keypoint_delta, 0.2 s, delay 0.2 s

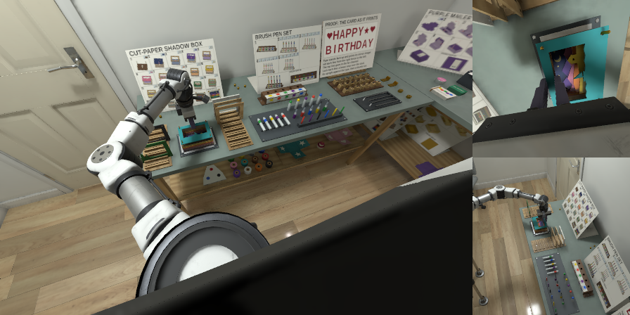R -202 572 582, 2 100 1, 32 1 -95, 15. Base. Camera 637, 0 82 57, 100 0 0

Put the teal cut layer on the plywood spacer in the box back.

R500513500497499510503500491
